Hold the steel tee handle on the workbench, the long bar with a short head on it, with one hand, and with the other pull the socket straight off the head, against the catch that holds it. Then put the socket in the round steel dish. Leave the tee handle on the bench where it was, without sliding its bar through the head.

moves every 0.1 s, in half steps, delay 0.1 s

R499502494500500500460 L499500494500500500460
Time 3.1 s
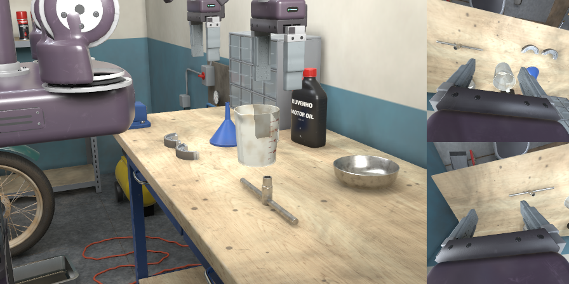C516 R526538449500600500463500593094e481432432 L496536541500600500464500593094e449432521

R502508501503494500460 L505506489498506499460
R503516510504486498473 L513514482498512496479
R506526519507478497500 L521524473499522492500
R510534527510470497500 L527532465495530489500
R510538531511466495500 L530536460494534488500
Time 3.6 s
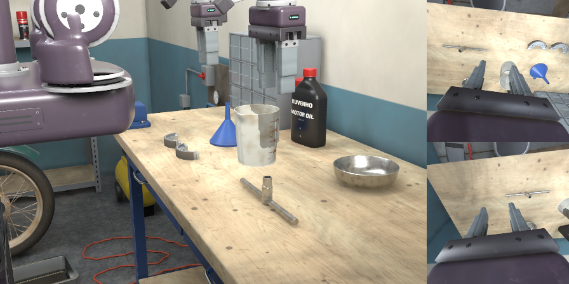C516 R527542453501600504449497586046e485434434 L500541536505600498479504598052e452433521

R509538533511466495500 L533536457495534487500
R509538533511464495500 L533536457495534487500
R508540530511464495500 L530536457495536487500
R507540529511464495500 L529536459495536487500
R505540531512466494500 L529536459494534488500
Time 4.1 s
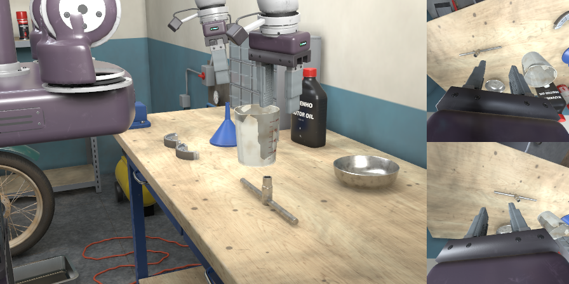C516 R529552463502599514424493565046e493439438 L508551526515598489512509599052e461438520

R505540531513464495500 L532536459494536488500
R507540529512464496500 L530536460495536487500
R504542529511464495500 L529536459495534487500
R504542529511466495500 L528536461495534487500
R504542529512466494500 L528536461495536487500
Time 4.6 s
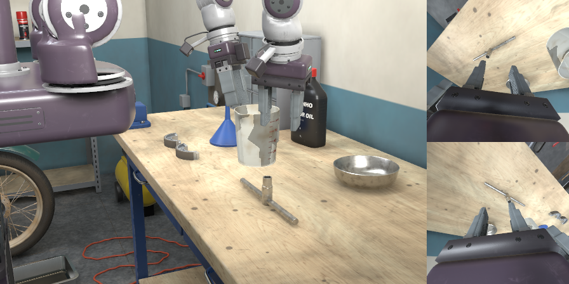C516 R531562472500597524407491536046e501447442 L515561516520596479544510589052e470447519

R502542528512464494500 L528538461494536488500
R502542526512464496500 L526538462494534488500
R502544526512464496500 L525540464495534487500
R502544526512466494500 L524542463495536487500
R500544524512466494500 L523542464493536485500
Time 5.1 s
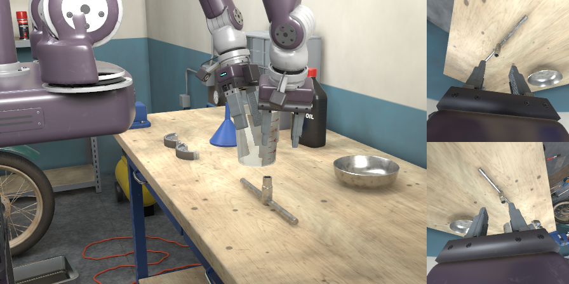C516 R532574481494594533400493502046e507459445 L522572506522592467572508569052e477459518

R499546522511464495500 L521544466493536485500
R498546520511464495500 L519546467494534488500
R498544516511468495500 L516544470495532489500
R498538513508472496500 L512538476495528489500
R497530508508478496500 L507532483494522491500
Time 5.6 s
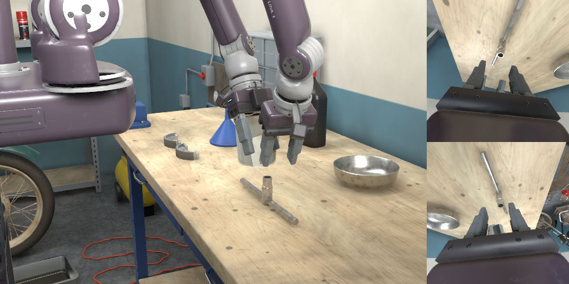C516 R531585487486591538404498471046e513471448 L526584499519588456590502544052e483473517

R495524504507484497500 L505524489497516493500
R497516498504492498500 L503516492499510494500
R500506497
R500502497500500500500 L500502497
R500502497
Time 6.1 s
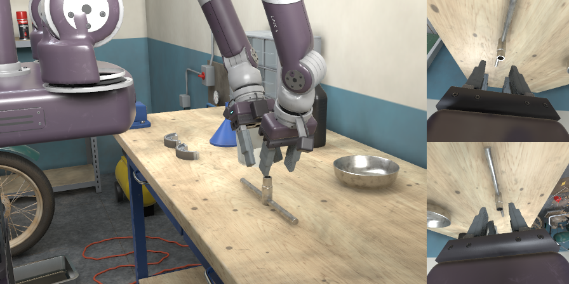C516 R531588488485590540407500464046e514474448 L527587498519586453593499536052e484477518

hold
hold
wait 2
R500504493 L502502494
hold
R499504494
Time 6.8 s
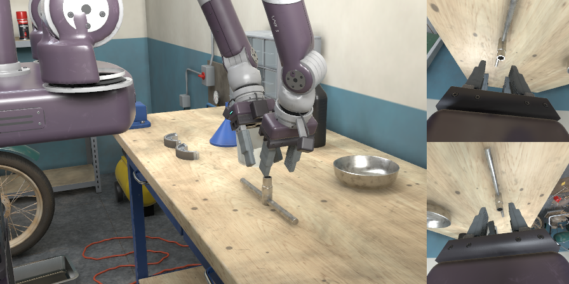C516 R531588487485590540407500464046e514475448 L527587497519586453593500537052e484477517

hold
hold
R498520499 L501516498
R496540502 L504534498
R494560505 L507550497502500501500
R495570507 L507558497
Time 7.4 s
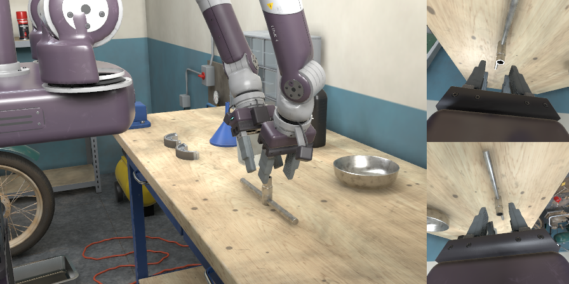C516 R530595488484590540407500464046e516481450 L528593497518586453593500536052e486483517

R495566504 L505554496
R496552502500500497500 L503542495
R497538500 L501530496500500500500
R498526499 L499522494
R500516497500500500500 L501512496
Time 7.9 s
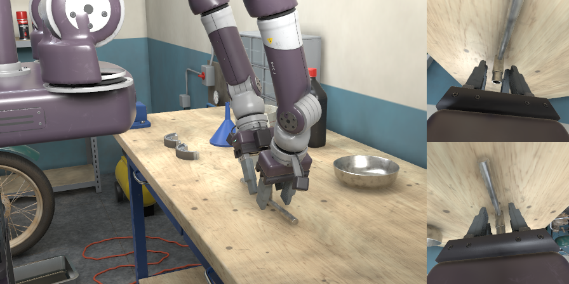C516 R530608490485591539407500464046e517492452 L528604497518587453593500536052e488492517

L501506498
hold
hold
R498502496500500500460 L500500497500500500460
R498502496500500500460 L500502497500500500460
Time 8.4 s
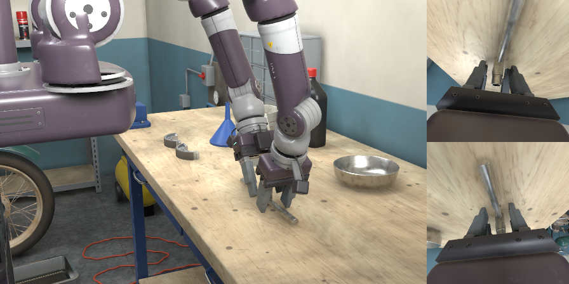C516 R529609490485591539407500464031e517493452 L528604497518586453593500536038e488492517

R500502497500500500468 L501502498500500500462
hold
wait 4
R500506497 L502500497
R500508497 L502496497
R500512497 L502492497
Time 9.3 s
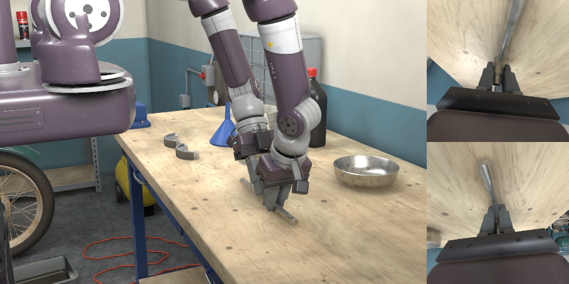C516 R530609490484591539407500463012e517493452 L528604497518587453593500536023e489492517

R500514497 L502486497500500500500
R498516496 L502480497
R499518494 L498484499
L501482498
L501478498
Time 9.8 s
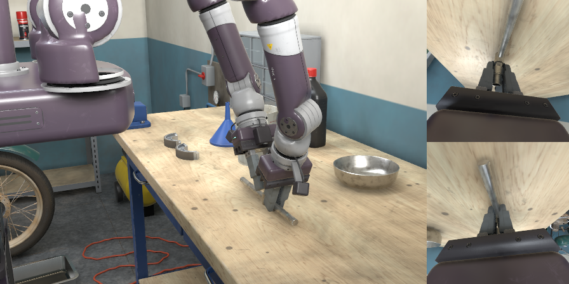C516 R530609490484590541407500463012e518494452 L528600497518587453593500536023e488488517

R498516496 L502474497
R498512496 L502474497
R498508496 L504476498
R498506496 L501482498
R498504496 L501490498
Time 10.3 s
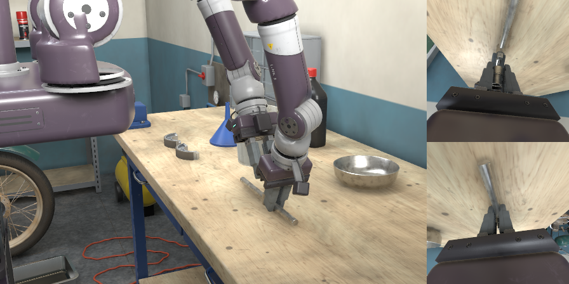C516 R530609490484590540407500464012e517493452 L529593497518587453593500536023e486482517

L500498497
hold
hold
R498504496500500500540 L517494504500492500500
R498504496500500500540 L535486513500482500500
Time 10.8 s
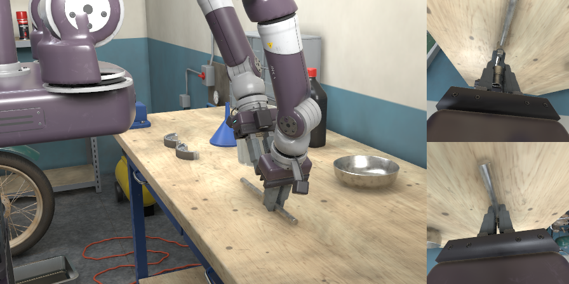C516 R529609490485591539407500464033e517493452 L530592497519587454592500539023e486482517

R501504496500500500522 L554486521500474500500
R501500496 L566488527500466500500
R502480490 L573490532500464500500
R504454483 L576492531501464498500
R507430473 L574496530501464498500
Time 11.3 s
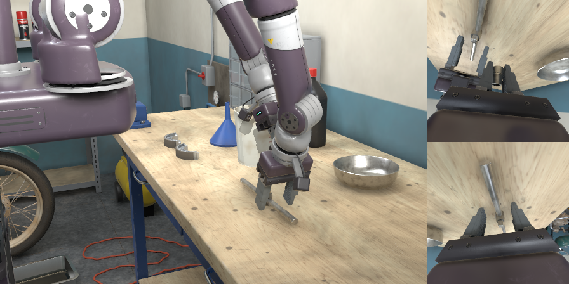C516 R530604488485591539407500464055e517489451 L547588505531586461577501564023e490482519

R510414465 L576498531501462498500
R511416464 L575502533502462501500
R511430466 L576504534502462501500
R509450470 L576508534501462498500
R507466476 L577512532501464498500
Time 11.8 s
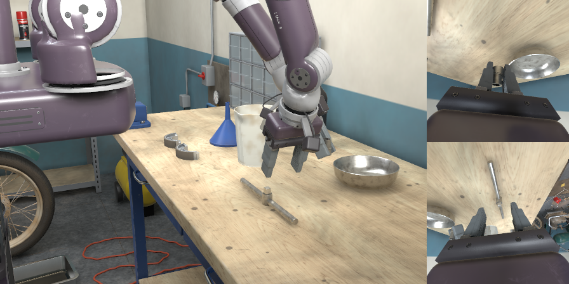C516 R533584481485591539407501464055e513471443 L567589515543587474550501586023e496488520

R502484487 L577516532500464500500
R502496494 L576518531500464500500
L566522527501466498500
L554524521501472498500
L538522512500480500500
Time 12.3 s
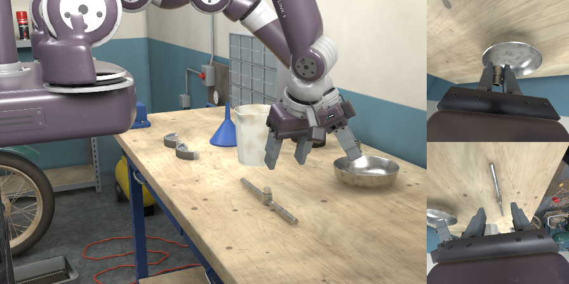C516 R534582479485591539407500464055e513469442 L584594523549587488522501598023e502503520

Re500490527 L525518506500486500500e499522519
Re499490526 L514512500501492498500e500520517
Le499508519
L505502496
L503500495502500501500
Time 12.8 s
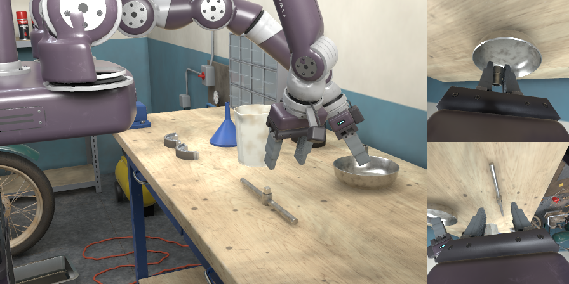C516 R534582479485591539407500464055e513469442 L587596525550586491516501599023e502508520

hold
hold
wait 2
L502502497
hold
hold
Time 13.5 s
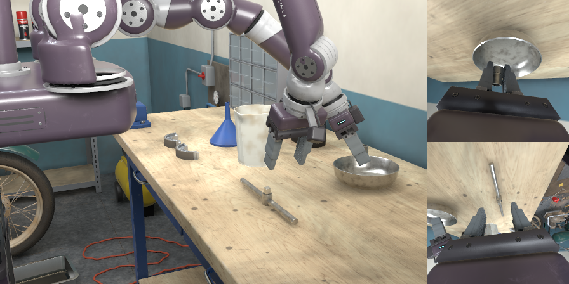C516 R534582479485591539407500464055e513469442 L587596525550586492516500599023e502508520

hold
L506524499
L509546501
L507552500
L506546499
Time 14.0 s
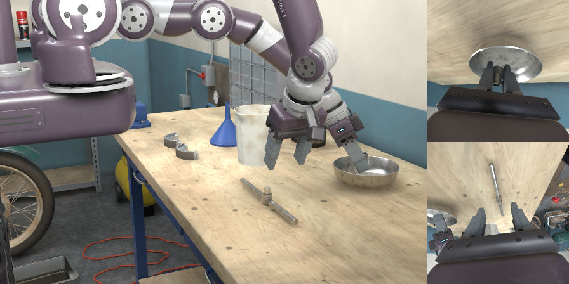C516 R534582479485591539407500464055e513469442 L588603525549587492516500599023e502517520

L504534498
L505522496
hold
hold
hold
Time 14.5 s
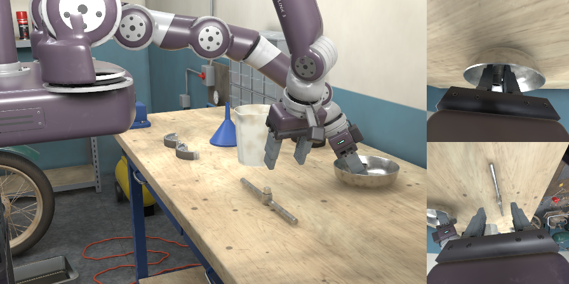C516 R534581479485591539407500464055e514469442 L588608525550586492516500599023e501523520

L502506497499500502523
hold
L504504498
hold
hold
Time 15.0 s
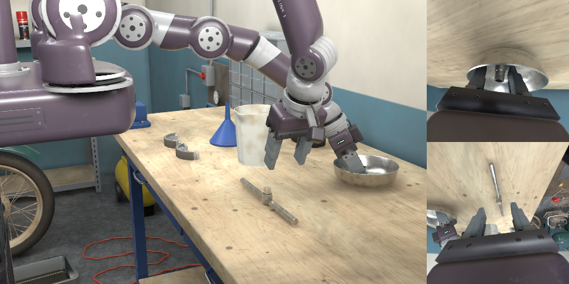C516 R534582479485591539407500464055e514469442 L588608525549587492516501599046e501523520

hold
L504498498
L500478497
L497452498
L486426500
L474410502
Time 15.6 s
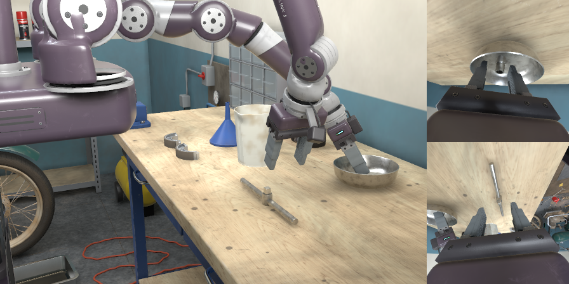C516 R534582479484591539407500464055e514469442 L586598526550586491516501599046e502508521

R498502496 L469412503
L467430501
L473452500
L481466499
L493482500
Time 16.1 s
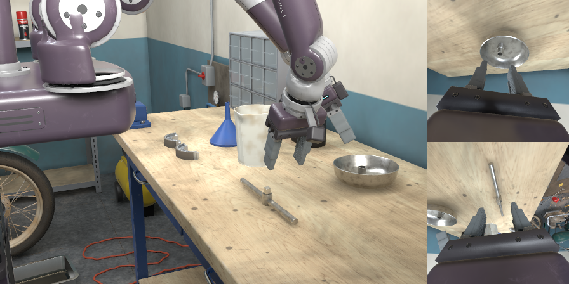C516 R533582479485591539407500464055e514469442 L577581527550586491516501599046e499484521

hold
L505500496
hold
hold
hold
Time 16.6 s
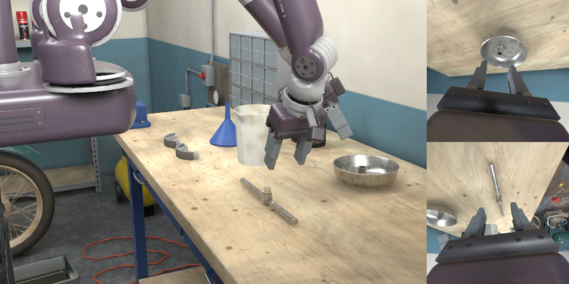C516 R534582479485591539407500464055e513469442 L577580527549586491516501599046e499483522

hold
hold
hold
hold
hold
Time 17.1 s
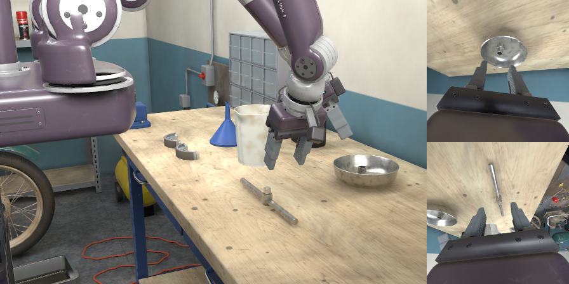C516 R534582479485591539407500464055e513469442 L577580527549586491516501599046e499483522

done
